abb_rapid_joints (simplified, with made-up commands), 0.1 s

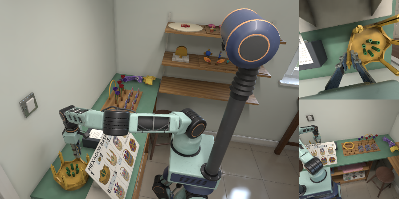R joints -39 69 -61 83 64 66 141, 603 35 98, -1 0 -100, -9 100 0, 14. Torso joints 382. Base. Camera 141 705 970, 10 -83 -55, -99 -15 6
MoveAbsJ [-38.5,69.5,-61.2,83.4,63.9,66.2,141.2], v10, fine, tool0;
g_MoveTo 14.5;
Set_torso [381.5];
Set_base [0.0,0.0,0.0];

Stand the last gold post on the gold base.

MoveAbsJ [-38.5,69.7,-60.9,83.5,64.1,65.8,141.0], v40, fine, tool0;
g_MoveTo 0.0;
Set_base [0.0,0.1,0.0];
